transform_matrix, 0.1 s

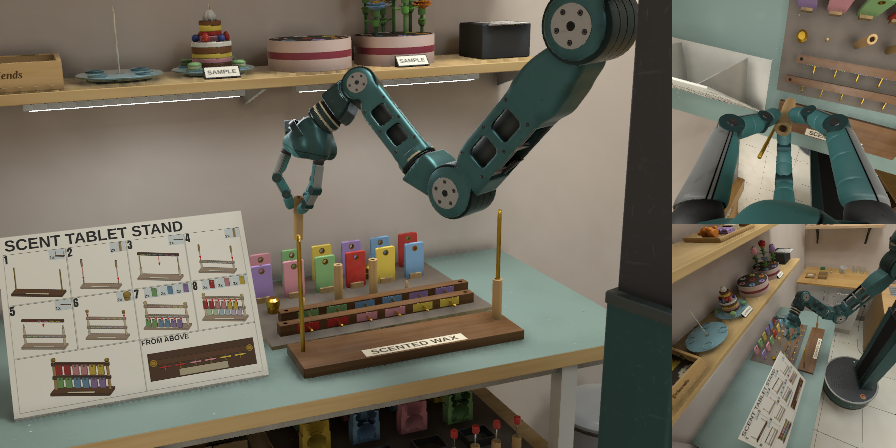R 575 190 271, 14 18 -97, -53 -82 -23, 12, tips 0 -13 152, 13 7 152, -13 7 152. Base. Camera -725 952 667, 81 -52 -28, -55 -83 -3
matrix: 0.836 -0.529 0.143 0.575 -0.548 -0.816 0.184 0.190 0.019 -0.233 -0.972 0.271; gripper: 0.012; thumb: 0.000 -0.013 0.152; index: 0.013 0.007 0.152; middle: -0.013 0.007 0.152
base: 0.000 0.000 0.000

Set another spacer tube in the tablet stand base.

matrix: 0.908 -0.403 0.114 0.536 -0.419 -0.885 0.203 0.215 0.019 -0.233 -0.972 0.311; gripper: 0.000; thumb: 0.000 -0.006 0.149; index: 0.003 0.001 0.147; middle: -0.003 0.001 0.147
